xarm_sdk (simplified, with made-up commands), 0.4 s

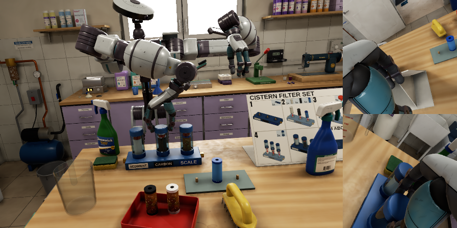R 667 116 163, -1 -1 -100, -7 -100 1, 53, tips 23 20 153, 31 95 155, 5 92 154. L 506 475 351, 1 0 -100, -96 -26 0, 46, tips 21 -25 153, 30 -91 155, 5 -92 154. Base. Camera 1613 165 522, -95 0 -31, 2 100 -7
right.set_servo_cartesian([666.9, 115.5, 163.4, 179.6, 0.3, -4.2])
right.set_gripper_position(376)
right.move_thumb(22.5, 20.2, 153.4)
right.move_index(30.9, 94.8, 155.2)
right.move_middle(5.2, 91.8, 154.3)
left.set_servo_cartesian([506.0, 474.7, 351.4, -179.7, -0.3, -74.6])
left.set_gripper_position(331)
left.move_thumb(21.5, -24.7, 153.0)
left.move_index(29.7, -91.2, 155.0)
left.move_middle(5.4, -91.5, 154.5)
base.move(0.0, 0.0, 0.0)

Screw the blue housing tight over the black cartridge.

right.set_servo_cartesian([666.2, 115.9, 163.6, 180.1, 0.3, 37.7])
right.set_gripper_position(466)
right.move_thumb(21.4, 16.0, 153.4)
right.move_index(30.5, 101.4, 154.9)
right.move_middle(5.6, 100.8, 154.4)
left.set_servo_cartesian([505.8, 475.1, 351.6, -179.7, -0.3, -74.6])
left.set_gripper_position(332)
left.move_thumb(21.4, -24.2, 153.0)
base.move(0.1, 0.0, 0.0)
